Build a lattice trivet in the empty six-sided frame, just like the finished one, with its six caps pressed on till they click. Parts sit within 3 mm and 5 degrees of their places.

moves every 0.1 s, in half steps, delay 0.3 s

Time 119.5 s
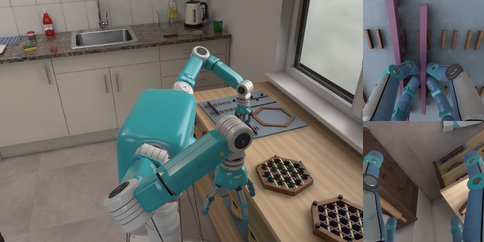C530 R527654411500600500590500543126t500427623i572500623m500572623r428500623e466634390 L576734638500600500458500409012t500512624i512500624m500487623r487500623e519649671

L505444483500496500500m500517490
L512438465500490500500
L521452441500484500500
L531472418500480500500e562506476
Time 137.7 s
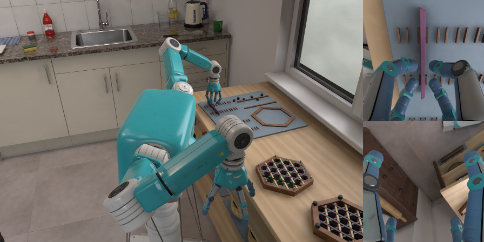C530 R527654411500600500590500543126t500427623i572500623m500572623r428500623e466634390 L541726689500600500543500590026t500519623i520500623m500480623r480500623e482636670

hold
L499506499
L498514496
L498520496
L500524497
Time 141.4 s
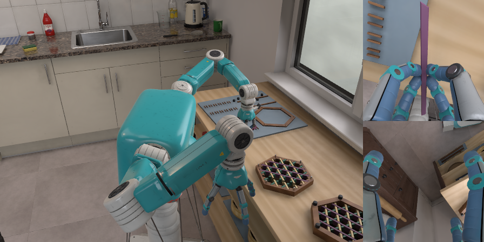C530 R527654411500600500590500543126t500427623i572500623m500572623r428500623e466634390 L575720592499600501597501477009t500512622i510500623m500489623r488500622e545651656

L542496373499550499500i484502491r516502491
L540496375499550499500i484502491r516502491
L542496373499552499500i484502491m499516491r516502491
L542498373499552499500i484502491m499516491r516502491
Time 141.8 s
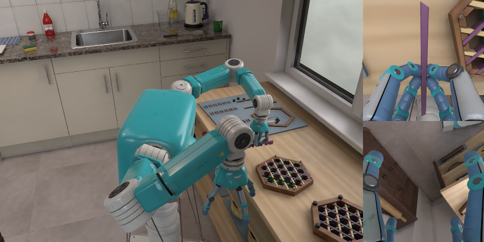C530 R527654411500600500590500543126t500427623i572500623m500572623r428500623e466634390 L586720561498600501579502438009t500512622i510500623m500490623r488500622e565656633

L540498378499550499500i484502491m499516491r516502491
L537496390499544499500i484502490m499516490r516502490
L529498411499536499500i484502490m499516490r516502490
L520512440499524499500t500488493i484502490m499516490r516502491
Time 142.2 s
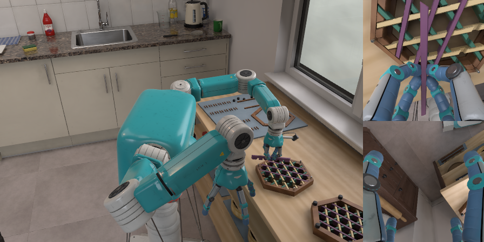C530 R527654411500600500590500543126t500427623i572500623m500572623r428500623e466634390 L595720534498600501550502413009t500512622i511500623m500489623r488500622e573660605

L512524463499516499500i484502490m499516490r516502491
L506530484i484502491m499516491r516502491
L503528497t500489494i484502491m499516491r516502491
L499516501499500499500i484502491m499516491r516502491
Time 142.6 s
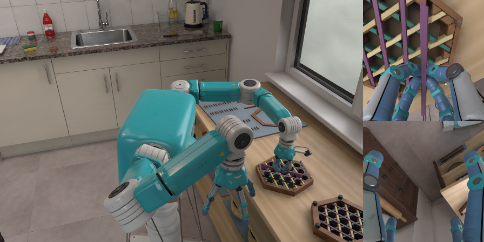C530 R527654410500600500590500543126t500427623i572500623m500572623r428500623e466634390 L599724522498600501534501406009t500512622i510500623m500489623r488500622e572663588

Li484502491m499516491r516502491
Li484502490m499516490r516502491
Li484502490m499516490r516502491
L500498500i484502490m499516490r516502491
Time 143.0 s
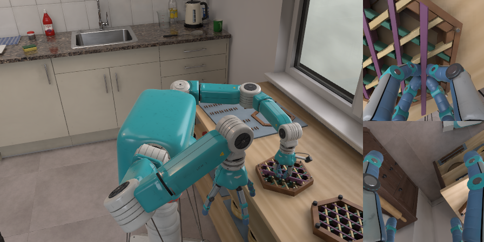C530 R527654411500600500590500543126t500427623i572500623m500572623r428500623e466634390 L600727522498600500534501406009t500512622i511500623m500489623r488500622e572665588

L500504500498500493500i484502491m499516491r516502491
L500510500495500488500i484502491m499516491r516502491
L499508501i484503491m499516491r516503491
L499506501i484503490m499516490r516503491
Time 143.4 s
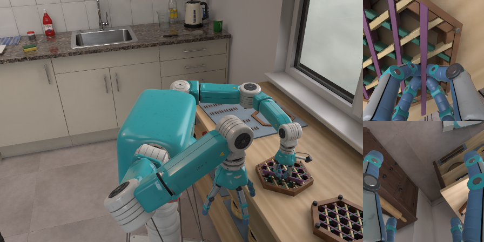C530 R527654410500600500590500543126t500427623i572500623m500572623r428500623e466634390 L600728522500600500534499406009t500512622i510500623m500489623r488500622e572665589

L499506501t500488493i484503490m499516490r516503491
L499504501i484503490m499516490r516503491
L496500502i484503491m499516491r516503491
L494500500i484503491m499516491r516503491
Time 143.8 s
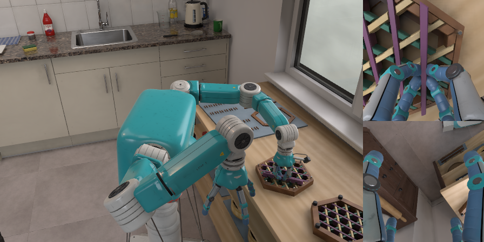C530 R527654410500600500590500543126t500427623i572500623m500572623r428500623e466634390 L600730522504600498534497406009t500512622i510500623m500489623r488500622e573666590

L496502502501500501500i484503491m499516491r516503491
L499504501502500504500i484503491m499516491r516503491
L500504500502500504500i484503490m499516490r516503491
L501502499i484503490m499516490r516503491
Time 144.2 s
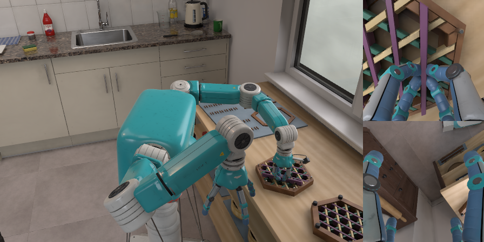C530 R527654411500600500590500543126t500427623i572500623m500572623r428500623e466634390 L599731522504600498534497406009t500512622i511500623m500489623r488500622e573667590

L500498500501500501500i484503490m499516490r516503491
Li484503491m499516491r516503491
L499496499i484503491m499516491r516503491
Li484503491m499516491r516503491
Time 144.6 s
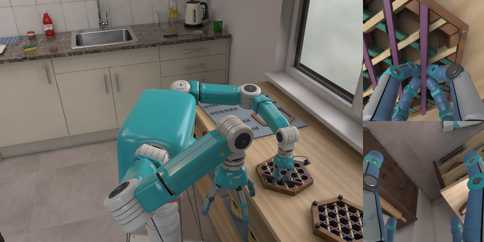C530 R527654411500600500590500543126t500427623i572500623m500572623r428500623e466634390 L600732522501600499534499406009t500512622i510500623m500489623r488500622e572667589

Lt500491495i488502493m499512493r512502493
Lt500497499i496501498m500504498r504501498
Lt500501500i501500500m500499500r499500500
Lt500502500i502500500m500498500r498500500
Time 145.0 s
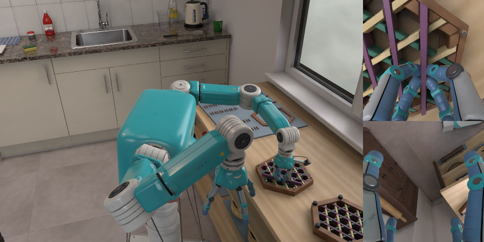C530 R527654411500600500590500543126t500427623i572500623m500572623r428500623e466634390 L600732522501600500534499406009t500512622i511500623m500489623r488500622e572667589

Lt500503500i503500500m500497500r497500500
Lt500504500i504500500m500496500r496500500
Lt500506500i507500500m500493500r495500500
Lt500504500
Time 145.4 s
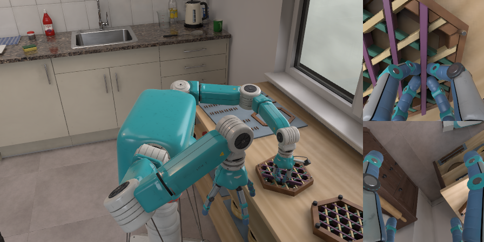C530 R527654411500600500590500543126t500427623i572500623m500572623r428500623e466634390 L600732522501600500534499406016t500515623i514500623m500486623r485500623e572667589

Lt500502500i504500500m500496500
hold
hold
hold
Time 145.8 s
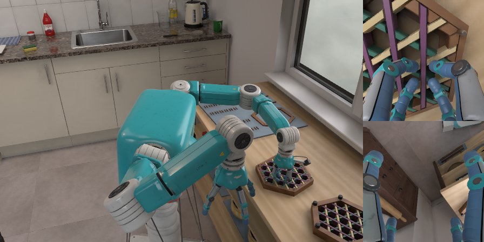C530 R527654411500600500590500543126t500427623i572500623m500572623r428500623e466634390 L600732522501600500534499406026t500520623i520500623m500480623r481500623e572667589

L499484501t500508500i508500500m500492500r492500500
L499470501
L499462510
L503462524500498500500
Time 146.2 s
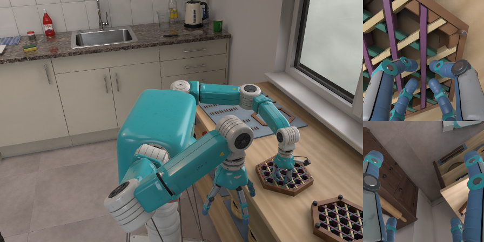C530 R527654411500600500590500543126t500427623i572500623m500572623r428500623e466634390 L600731522501600500534499406029t500521623i521500623m500479623r479500623e572667589

L509474546500496500500
L513490569500496500500
L515498594500494500500
L520498612500492500500e491490600
